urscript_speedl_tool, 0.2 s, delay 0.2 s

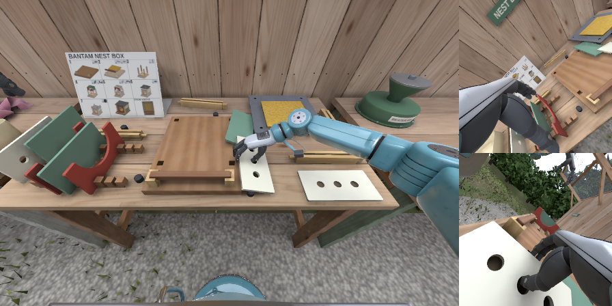R 58 447 373, -33 95 1, -94 -33 -4, 42, tips 15 17 125, 24 74 126, 6 75 125. L -399 134 219, 0 100 0, 0 0 -100, 96, tips 15 12 123, 23 -106 124, 6 -106 125. Base. Head 0 48. Camera 492, 0 74 67, 100 0 0

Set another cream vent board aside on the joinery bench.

speedl(in_tool([-0.001, 0.010, -0.032, 0.00, 0.00, 0.00]), a=5) # right
rq_move(188) # right
set_thumb([0.000, 0.000, 0.000]) # right
set_index([0.000, 0.000, 0.000]) # right
set_middle([0.000, 0.000, 0.000]) # right
speedl(in_tool([0.000, 0.000, 0.000, 0.00, 0.00, 0.00]), a=5) # left
rq_move(0) # left
set_thumb([0.000, 0.000, 0.000]) # left
set_index([0.000, 0.000, 0.000]) # left
set_middle([0.000, 0.000, 0.000]) # left
set_base([0.000, 0.000, 0.00])
set_head([0.00, 0.00])
